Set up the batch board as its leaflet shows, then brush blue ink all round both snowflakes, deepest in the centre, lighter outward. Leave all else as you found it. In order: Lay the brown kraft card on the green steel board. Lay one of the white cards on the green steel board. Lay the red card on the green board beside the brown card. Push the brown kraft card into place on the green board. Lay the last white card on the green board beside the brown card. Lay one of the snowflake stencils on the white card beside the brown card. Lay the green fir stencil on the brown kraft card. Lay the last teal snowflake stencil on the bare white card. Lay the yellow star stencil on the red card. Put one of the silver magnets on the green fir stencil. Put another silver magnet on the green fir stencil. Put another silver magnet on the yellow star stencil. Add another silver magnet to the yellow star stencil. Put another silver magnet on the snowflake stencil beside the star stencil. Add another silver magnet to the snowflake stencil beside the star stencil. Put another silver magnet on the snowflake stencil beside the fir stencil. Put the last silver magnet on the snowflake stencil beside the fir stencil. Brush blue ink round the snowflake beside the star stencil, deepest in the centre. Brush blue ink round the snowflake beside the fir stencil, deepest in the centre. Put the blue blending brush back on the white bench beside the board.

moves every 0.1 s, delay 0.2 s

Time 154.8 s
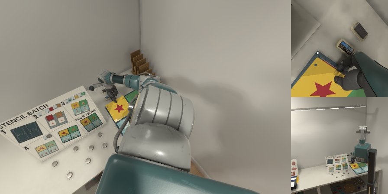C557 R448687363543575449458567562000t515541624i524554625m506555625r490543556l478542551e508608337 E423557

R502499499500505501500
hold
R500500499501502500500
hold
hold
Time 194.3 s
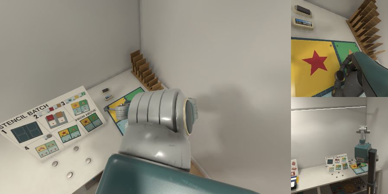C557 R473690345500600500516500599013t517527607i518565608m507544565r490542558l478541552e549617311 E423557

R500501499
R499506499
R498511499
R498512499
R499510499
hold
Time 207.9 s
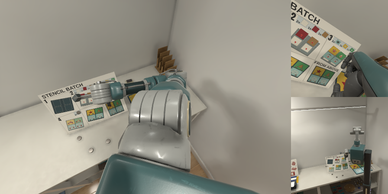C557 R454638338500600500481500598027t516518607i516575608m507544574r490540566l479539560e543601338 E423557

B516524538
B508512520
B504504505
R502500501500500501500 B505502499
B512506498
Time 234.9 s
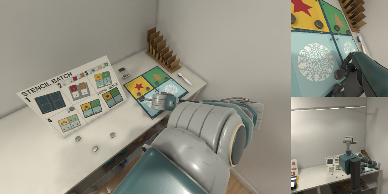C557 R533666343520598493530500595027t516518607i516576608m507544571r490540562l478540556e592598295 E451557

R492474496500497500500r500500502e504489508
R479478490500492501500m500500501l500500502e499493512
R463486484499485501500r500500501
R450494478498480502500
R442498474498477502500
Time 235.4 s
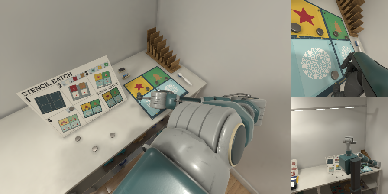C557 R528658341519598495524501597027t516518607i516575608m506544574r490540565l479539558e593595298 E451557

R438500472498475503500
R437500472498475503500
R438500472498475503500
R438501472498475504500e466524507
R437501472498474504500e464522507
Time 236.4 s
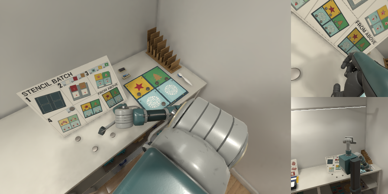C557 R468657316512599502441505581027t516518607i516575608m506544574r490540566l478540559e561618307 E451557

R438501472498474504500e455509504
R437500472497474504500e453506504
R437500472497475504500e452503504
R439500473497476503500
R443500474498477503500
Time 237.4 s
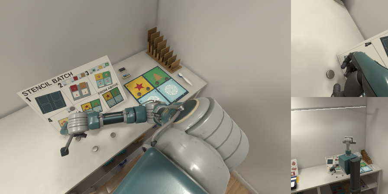C557 R412657292501600501401501515027t516518607i516575608m506544574r490540566l478540559e516623310 E451557

hold
hold
R499511499
R498521499
R499525499
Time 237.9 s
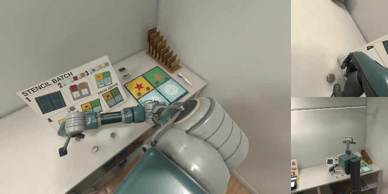C557 R411657291500600500401500514027t516518607i516575608m506544574r490540566l478540559e514623310 E451557

R499521499
R500517499
R500514499
R500508499
hold
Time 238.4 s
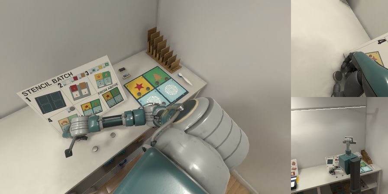C557 R410668292500600500401500514027t516518607i516575608m506544574r490540566l478540559e515625307 E451557

hold
Rt501505500i501495501
hold
hold
Ri500495500
Ri500495500
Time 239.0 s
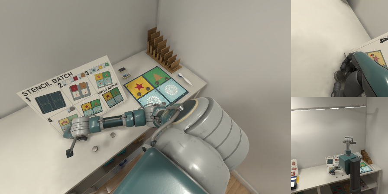C557 R410669292500600500401500514020t517522607i517571608m506544574r490540566l478540559e515625307 E451557

Rt500502500i500495500
Rt500503500i500495501
Rt500504500i500495501
Rt500500499i500499500
Rt500502498i500498498m500500499r500500499
Rt500503498i500497498m500500497r500500497l501500497
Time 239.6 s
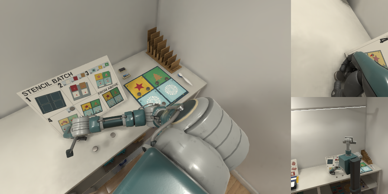C557 R410669292500600500401500514014t517525607i517564608m506543574r490540566l478540559e515625307 E451557

Rt501504499i501496499
R500493499m500500497r500500497
R500480499m500500497r500500497l500500498
R503468500500501500500t499502499m500500497l500500498
R510464502500505500500m500500497r500500497l500501498
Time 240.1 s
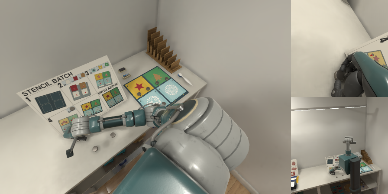C557 R410668291500600500401500514013t518527606i518565608m506544571r490540563l479540556e515625307 E451557

R524472508501511500500
R540485514501519500500m500500497r500501498l500501498e533503502
R553495518500525500500
R558499520500528500500
R559499521500529500500m500501499r500501499
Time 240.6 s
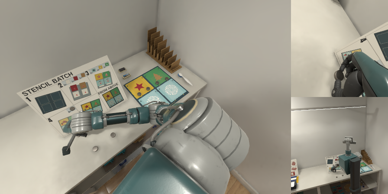C557 R417655294500600500403500524012t517527606i518565608m506544567r490540559l479541554e522624309 E451557

R559499521500529499500
R559500522500529499500
R559500522501529499500i500495498r499501499e546493490
R560500522501529500500e545490490
R560499521501530500500e544488489
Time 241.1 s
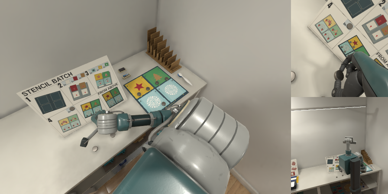C557 R448654306500600499429500570013t517527606i518565608m506545565r490541558l478541552e546625304 E451557

R560499521500530499500
R559499522500529499500
R559500522500529499500
R559500522501529499500e537481487
R559499522501529499500e535480487
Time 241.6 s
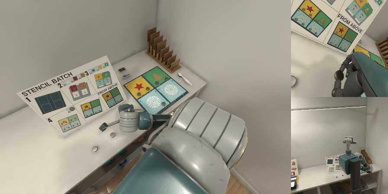C557 R478654317499600499472501596013t517527606i517565608m506545564r489542557l478541552e568619298 E451557

R559499522501529499500e533480485
R556502520500528500500e529482482
R551507518500525500500
R538514514500519499500
R521521508500511499500
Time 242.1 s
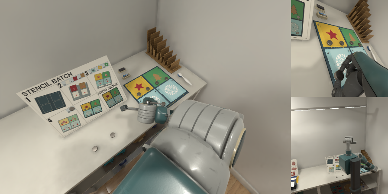C557 R507654328499600500521500598013t517527606i517565608m506545564r489542557l478541552e584610290 E451557

R507520503
R501512500501501499500
hold
hold
hold
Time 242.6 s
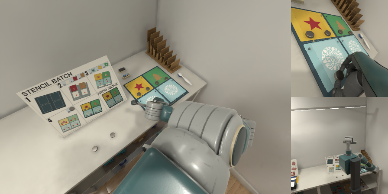C557 R518662332500600500538500592013t517527606i517565608m506545565r489542557l478541552e588609284 E451557

R499506500
R499512500
R500513500e500500500
R500509499
R500505499
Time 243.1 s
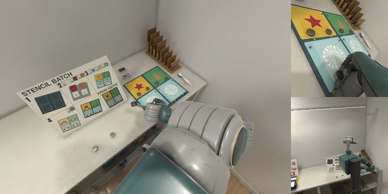C557 R518665332500600500539500592013t517527606i517565608m506545564r489542557l478541552e587609283 E451557

hold
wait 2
Rt500501500i501497499
Rt500499500i500499500
Ri500501500
Rt500498500i500502500
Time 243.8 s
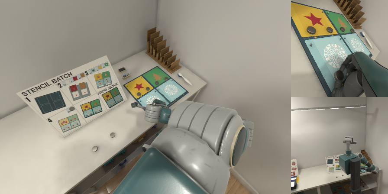C557 R518667332500600500538500592013t517527606i517565608m506545564r489542557l478541552e587609283 E451557

Rt500498500i500502500
Rt499497500i499503499
Rt499492500i499509499m500499504r500499502l500499502
Rt499494500m500500506r500499504l501498503
Ri499505500m500499507l501499505
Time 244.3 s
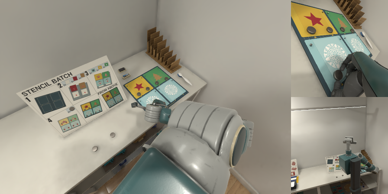C557 R518667332500600500538500592018t517524607i517568608m506545564r489542557l478541552e587609283 E451557

Ri500501500m500500505
R499495499m500500504r500500502l500500504
R499485499m500500502r500500502l500500502
R499477499
R499476500r500500502l501500501
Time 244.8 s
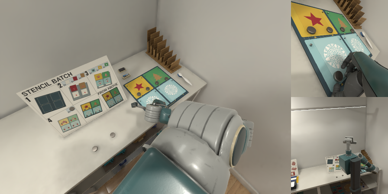C557 R518666332500600500538500592027t516518607i516576608m506544573r490541562l479539558e587609283 E451557

R500483500r500500502e503495506
R499492499
Rr500500501
Rr500499501
hold
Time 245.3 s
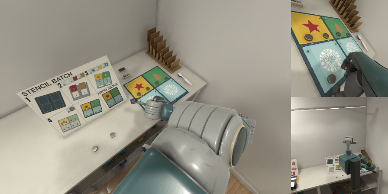C557 R518657332500600500538500592027t516518607i516576608m506544574r490541565l479539560e588608286 E451557

hold
Re497508486
Re492516471
R500499499e487521463
Re484521463
Re482520463
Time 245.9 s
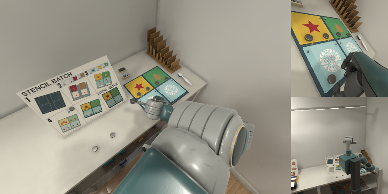C557 R518657332500600500538500592027t516518607i516576608m506544574r490540566l479539560e586611280 E451557

Re479518464
Re476517465
Re475516467
hold
Re493504491
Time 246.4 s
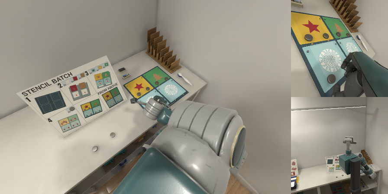C557 R518657332500600500538500592027t516518607i516576608m506544574r490540566l479539560e576621262 E451557

R500500500
hold
hold
hold
R492498499500494500500
R484496500500487500500
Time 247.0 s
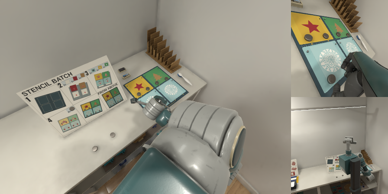C557 R518657332500600500538500592027t516518607i516576608m506544574r490540566l479539560e572624257 E451557

R475494501500480500500
R469493501500475500500
R466492501500472500500
R465491501500471500500e509493534
R465491501500471500500e507492537
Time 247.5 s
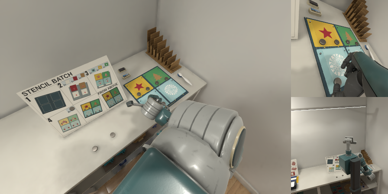C557 R509655333500600500514500599027t516518607i516576608m506544574r490540566l479539560e574623263 E451557

R464491501500471500500e504492539
R464492500500471500500e501491539
R465491500500471500500
R465491501499471500500
R465491501499471501500
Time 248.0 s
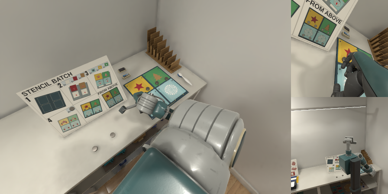C557 R492651334501600500465500594027t516518607i516576608m506544574r490540566l479539560e576619281 E451557

R464492501500471501500
R464492498500471501500
R461494488500471500500
R459497476499472500500
R459503461499476500500
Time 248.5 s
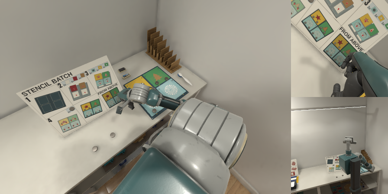C557 R474647334500600500424500564027t516518607i516576608m506544574r490540566l479539560e572615301 E451557

R461508450499481501500
R465511442500486501500
R469512440500490501500
R471513439500492501500
R472513440500492500500
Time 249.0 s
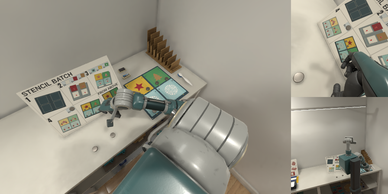C557 R455649315501600500405501531027t516518607i516576608m506544574r490540566l479539560e558620306 E451557

R473512443500492500500
R475511448500493500500
R481510458499494500500
R486506469500496500500
R493503483500498501500
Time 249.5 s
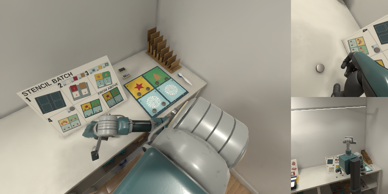C557 R441655287501600500402500517027t516518607i516576608m506544574r490540566l479539560e543630294 E451557

hold
hold
hold
hold
R499510499
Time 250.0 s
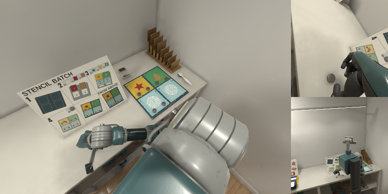C557 R437657279500600500401500514027t516518607i516576608m506544574r490540566l479539560e539632290 E451557

R498520499
R498525499
R499521499
R500518499
R500514499
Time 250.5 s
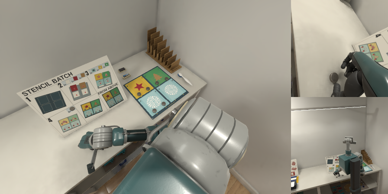C557 R436663279500600500401500514027t516518607i516576608m506544574r490540566l479539560e540632289 E451557

R500508499
hold
hold
Rt500505500i500495501
hold
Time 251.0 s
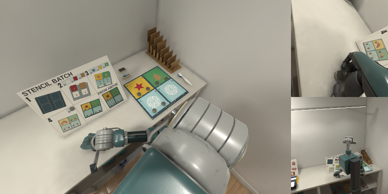C557 R436669279500600500401500514026t516518607i516575607m506544574r490540566l479539560e541632288 E451557

Rt501504500
Rt501502500i501495500
Ri501495500
Rt500501500i500495500
Rt500503500i500495500
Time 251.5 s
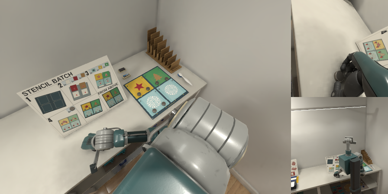C557 R436669279499600500401499514019t517523607i517570608m506544574r490540566l479539560e541632288 E451557

Rt500504500i500496500
Rt500504500i500498500
Rt500501499
Rt500502499i500497499m500500497r500500497l500500497
hold
R500494500t501504499i501496499m500500497r500500497
R500480499m500500497r500500497l501501498
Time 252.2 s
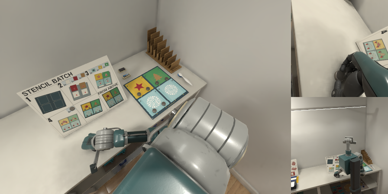C557 R436669279500600500401500514013t517526606i518565607m506543572r490540564l479539558e541632288 E451557

R503468502500501500500
R510465505500504500500i501495498m500500497r500500497l501501498
R523473514500509499500
R538485525500515499500t499502499m500500497r500501498l500500498
R550494533500519500500
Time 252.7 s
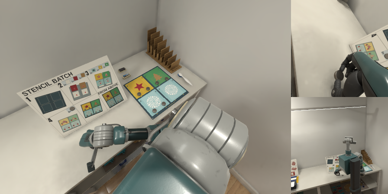C557 R439657281500600500401500517012t518527607i518565608m506544568r490540560l479540555e541632290 E451557

R555499537501521500500
R556499537501522500500m500501499r500501499l500501499
R555499537501522500500
R555499537500523500500
R555499538500523499500r500501499
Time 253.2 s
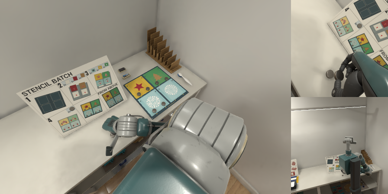C557 R464655298500600500413500549012t517527607i518565608m506544565r490541558l478541553e564625288 E451557

R555500538501522499500
R556500538501522499500
R556500538501522500500
R555499538500523500500
R555499539500523500500e524473481
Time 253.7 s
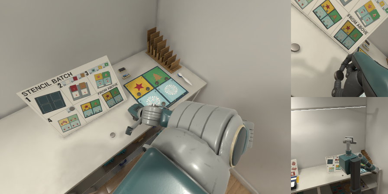C557 R490654315500600499435500576013t517527607i518565608m506544565r490542557l478541553e587610283 E451557

R555500539500523499500e519478481
R556500539501522499500e514482482
R556500539501523499500e510488482
R556499539501523500500
R555499539500523499500e498507482
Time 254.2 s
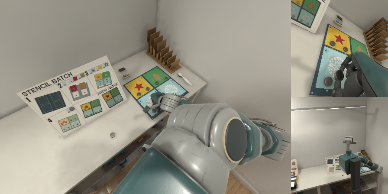C557 R521654337500600499473500596013t517527607i518565608m506544565r490542557l478541553e599597273 E451557

R552502536500521499500e493514486
R546507532500519499500e492513493
R535514524501514500500e494508499
R519521514501508500500
R506520505
